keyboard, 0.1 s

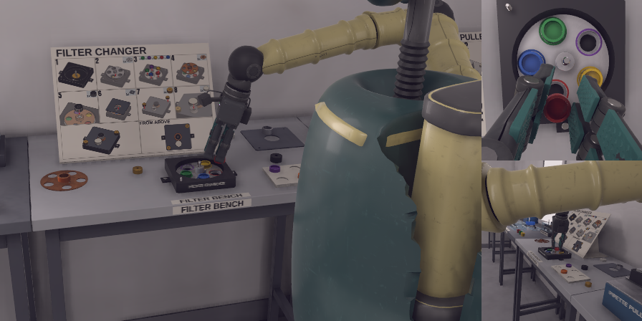R -35 643 1483, -29 96 0, 1 0 100, 26. Base. Camera 717, 2 41 91, 100 -4 0

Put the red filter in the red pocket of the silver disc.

> a1 f7 x5
